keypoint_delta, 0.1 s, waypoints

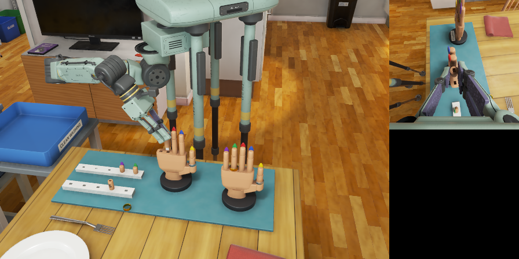R -113 615 903, 58 80 -19, -31 0 -95, 16. Base. Camera 1622, -2 55 83, 100 3 0

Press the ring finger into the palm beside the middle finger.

R499500500496500485505500515 B500500500
